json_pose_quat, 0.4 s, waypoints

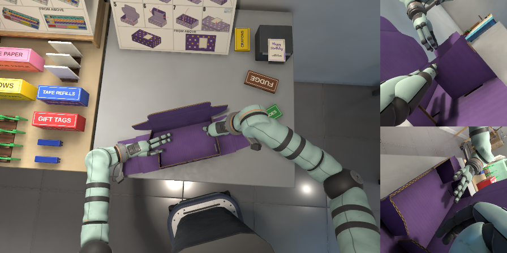R 484 -107 875, 23 -13 -96, 7 99 -12, 26, tips 13 20 104, 18 58 105, 4 59 105. L 482 118 775, -2 -47 -88, -24 86 -45, 23, tips 45 -87 62, 23 -120 81, 4 -127 89. Base. Camera 350 17 1745, 18 -4 -98, -24 -97 0
{"right": {"position": [0.484, -0.107, 0.875], "rotation": [0.117, 0.028, 0.991, -0.062], "gripper": 0.026, "thumb": [0.013, 0.020, 0.104], "index": [0.018, 0.058, 0.105], "middle": [0.004, 0.059, 0.105]}, "left": {"position": [0.482, 0.118, 0.775], "rotation": [0.040, 0.114, -0.964, 0.237], "gripper": 0.023, "thumb": [0.045, -0.087, 0.062], "index": [0.023, -0.120, 0.081], "middle": [0.004, -0.127, 0.089]}, "base": [0.000, 0.000, 0.000]}

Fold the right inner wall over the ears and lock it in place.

{"right": {"position": [0.470, -0.139, 0.918], "rotation": [0.013, 0.013, 1.000, -0.003], "gripper": 0.027}, "left": {"position": [0.479, 0.117, 0.764], "rotation": [0.039, 0.108, -0.966, 0.230], "gripper": 0.030, "thumb": [0.051, -0.083, 0.066], "middle": [0.004, -0.130, 0.083]}}
